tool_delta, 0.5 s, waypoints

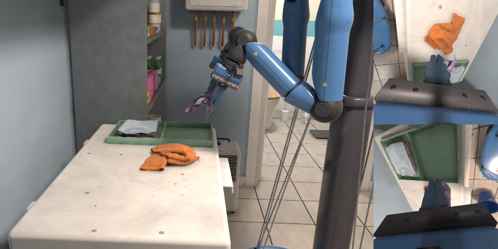R 104 290 1467, -42 91 1, 91 42 -3, 3. L 95 290 1236, -42 91 2, -91 -42 3, 3. Base. Camera 502, 1 29 96, 100 -2 0

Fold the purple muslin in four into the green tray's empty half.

R495500500500500500497 L507500500499501499499 B500500500
